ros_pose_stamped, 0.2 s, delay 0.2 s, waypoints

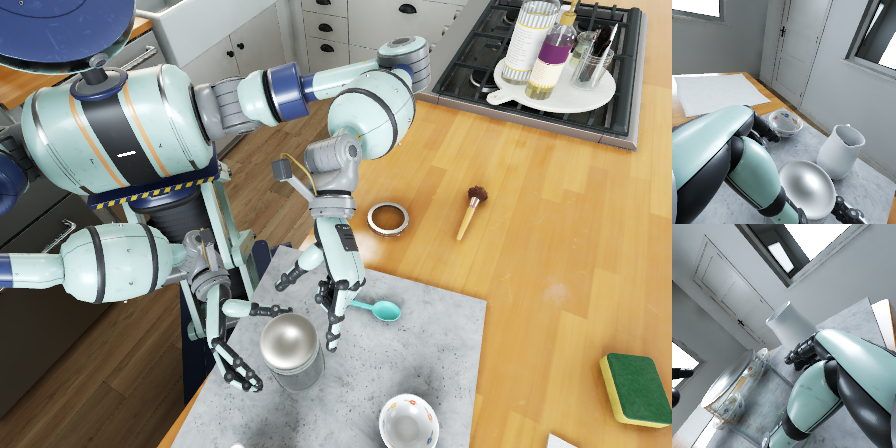R 528 186 981, 56 79 -24, 82 -57 0, 96, tips 15 -12 123, 21 106 124, 4 106 125, -13 107 122. L 537 253 1074, 28 -64 -71, -92 -40 0, 72, tips 15 12 123, 16 -106 124, 6 -44 74, -10 -40 66. Camera 770 257 1550, -61 13 -78, 28 96 -6
right_pose: {position: {x: 0.5279, y: 0.1864, z: 0.9811}, orientation: {x: -0.699, y: -0.364, z: -0.546, w: 0.284}}
right_gripper: {position: 0.0960}
right_thumb: {thumb_x: 0.0150, thumb_y: -0.0121, thumb_z: 0.1230}
right_index: {index_x: 0.0211, index_y: 0.1057, index_z: 0.1242}
right_middle: {middle_x: 0.0040, middle_y: 0.1064, middle_z: 0.1253}
right_ring: {ring_x: -0.0125, ring_y: 0.1067, ring_z: 0.1216}
left_pose: {position: {x: 0.5367, y: 0.2532, z: 1.0736}, orientation: {x: 0.775, y: -0.506, z: 0.317, w: 0.206}}
left_gripper: {position: 0.0718}
left_thumb: {thumb_x: 0.0151, thumb_y: 0.0123, thumb_z: 0.1230}
left_index: {index_x: 0.0156, index_y: -0.1055, index_z: 0.1238}
left_middle: {middle_x: 0.0059, middle_y: -0.0436, middle_z: 0.0745}
left_ring: {ring_x: -0.0098, ring_y: -0.0404, ring_z: 0.0663}

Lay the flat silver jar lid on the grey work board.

right_pose: {position: {x: 0.5423, y: 0.2122, z: 0.9754}, orientation: {x: -0.699, y: -0.364, z: -0.544, w: 0.288}}
right_thumb: {thumb_x: 0.0149, thumb_y: -0.0120, thumb_z: 0.1231}
right_index: {index_x: 0.0211, index_y: 0.1056, index_z: 0.1242}
right_ring: {ring_x: -0.0126, ring_y: 0.1067, ring_z: 0.1216}
left_pose: {position: {x: 0.5440, y: 0.2304, z: 1.0497}, orientation: {x: 0.777, y: -0.504, z: 0.317, w: 0.203}}
left_gripper: {position: 0.0715}
left_thumb: {thumb_x: 0.0150, thumb_y: 0.0120, thumb_z: 0.1231}
left_index: {index_x: 0.0157, index_y: -0.1057, index_z: 0.1242}
left_middle: {middle_x: 0.0058, middle_y: -0.0434, middle_z: 0.0751}
left_ring: {ring_x: -0.0098, ring_y: -0.0404, ring_z: 0.0662}
